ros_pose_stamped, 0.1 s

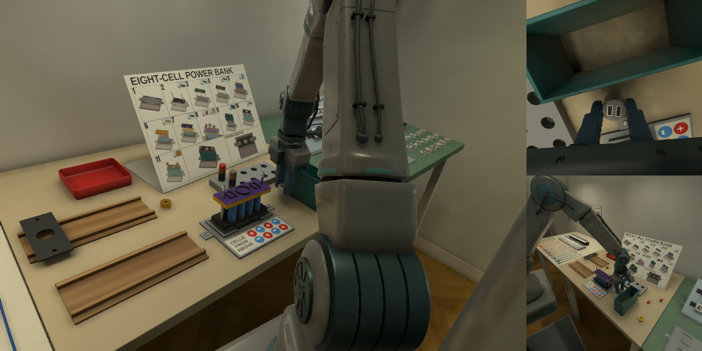R 480 -267 848, 0 -1 -100, -100 6 0, 27. Camera -66 250 1282, 68 -55 -48, -58 -81 12
pose: {position: {x: 0.4804, y: -0.2675, z: 0.8478}, orientation: {x: 0.687, y: -0.727, z: 0.003, w: 0.001}}
gripper: {position: 0.0273}

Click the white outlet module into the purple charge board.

pose: {position: {x: 0.4799, y: -0.2630, z: 0.8997}, orientation: {x: 0.690, y: -0.724, z: 0.003, w: 0.001}}
gripper: {position: 0.0000}
